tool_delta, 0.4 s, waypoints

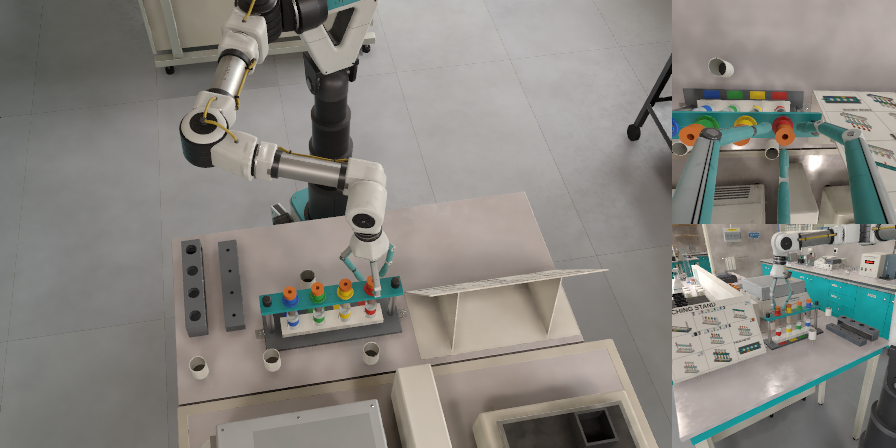R 97 1419 792, 10 100 -3, 94 -10 -32, 44, tips 0 -28 200, 24 14 200, -24 14 199. Base. Camera 1624, 1 83 56, 100 -1 0

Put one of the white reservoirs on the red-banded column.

R440523488500500500512t500494500i506503500m495503501 B500500500
